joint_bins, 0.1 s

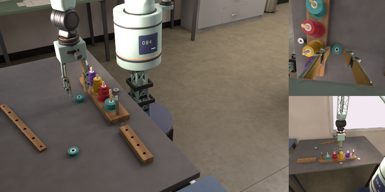R joints 57 47 128 5 5 -64, 349 -496 867, 0 1 -100, 2 -100 -1, 63. Torso joints 234. Base. Camera 1492 -731 1574, -74 38 -56, 46 89 -1

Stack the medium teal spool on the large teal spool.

128 128 128 128 128 128 92 128 128 128 128
